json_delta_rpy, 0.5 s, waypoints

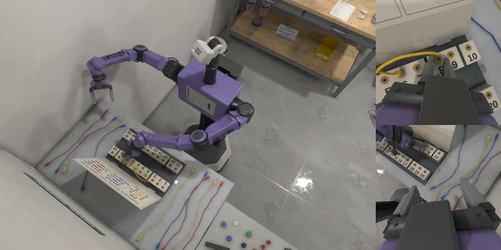R 448 -471 1114, 48 49 -73, 72 -69 1, 94. L 607 -208 919, 58 -31 -76, -48 -88 0, 21. Base. Camera 829 405 2477, -36 -25 -90, -59 81 1

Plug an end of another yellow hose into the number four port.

{"right": {"position": {"x": -0.4, "y": 0.3, "z": 0.2}}, "left": {"position": {"x": -55.8, "y": 78.6, "z": 88.6}, "rotation": {"roll": -0.1, "pitch": 17.2, "yaw": 7.1}}}
